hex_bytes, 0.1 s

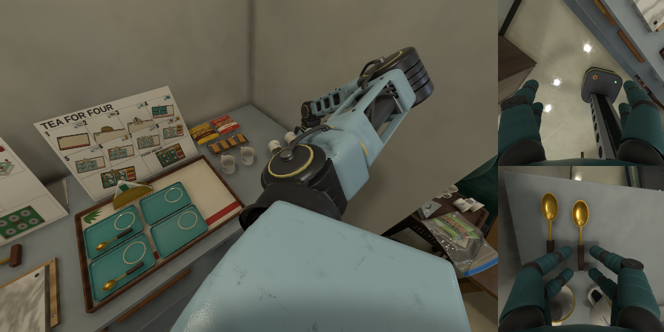R 227 572 566, 0 100 0, -73 0 -68, 23, tips 19 -19 131, 19 19 131, -19 19 131, -19 -19 131. L -403 367 -264, 0 100 0, 18 0 98, 112, tips 19 66 131, 19 -66 131, -19 -66 131, -19 66 131. Base. Head -67 49. Camera 1399, 0 75 66, 100 0 0

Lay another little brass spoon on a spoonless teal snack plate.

7FC7FD81D800800800CB7800800800800800800800800800800800800805802801800800800000800800800800800800800800800800800800800800800800800
